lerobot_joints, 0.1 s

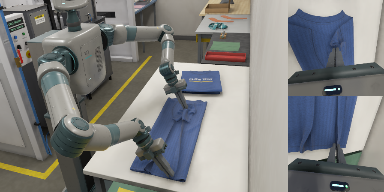R joints 81 51 -121 124 -156 63 9, 575 -267 845, 56 1 -83, 83 0 56, 5. L joints 75 55 -107 128 -142 69 -3, 534 264 855, 42 0 -91, 91 0 42, 3. Torso joints 772. Base. Camera 795 -1055 1687, -32 81 -49, 94 33 -7
{"right_j1.pos": 81.1, "right_j2.pos": 51.0, "right_j3.pos": -120.6, "right_j4.pos": 124.1, "right_j5.pos": -156.3, "right_j6.pos": 63.2, "right_j7.pos": 8.9, "right_grip.pos": 4, "left_j1.pos": 74.7, "left_j2.pos": 54.5, "left_j3.pos": -107.3, "left_j4.pos": 127.7, "left_j5.pos": -142.2, "left_j6.pos": 69.5, "left_j7.pos": -2.9, "left_grip.pos": 3, "t1.pos": 772.0, "forward.pos": 0.0, "left.pos": 0.0, "turn_left.pos": 0.0}

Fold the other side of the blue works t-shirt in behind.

{"right_j1.pos": 81.2, "right_j2.pos": 51.0, "right_j3.pos": -120.6, "right_j4.pos": 124.1, "right_j5.pos": -156.1, "right_j6.pos": 63.2, "right_j7.pos": 8.9, "right_grip.pos": 10, "left_j1.pos": 74.5, "left_j2.pos": 54.7, "left_j3.pos": -107.3, "left_j4.pos": 128.0, "left_j5.pos": -142.9, "left_j6.pos": 69.4, "left_j7.pos": -2.6, "left_grip.pos": 14, "t1.pos": 772.0, "forward.pos": 0.0, "left.pos": 0.0, "turn_left.pos": 0.0}
